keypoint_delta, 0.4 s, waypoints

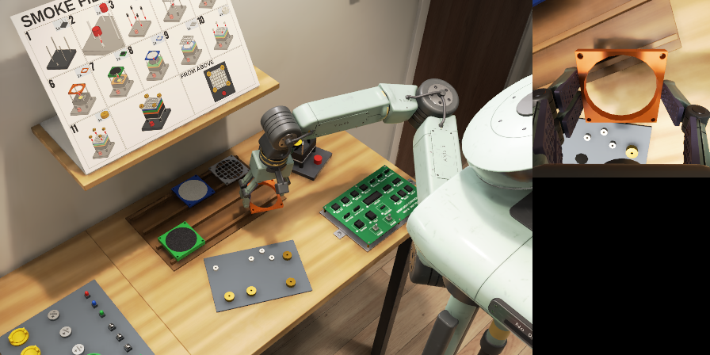R 0 1073 997, -15 98 15, 94 9 33, 79. Base. Camera 1164, 0 71 70, 100 -1 0

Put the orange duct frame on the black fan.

R576455606513501529505505443 B500500500
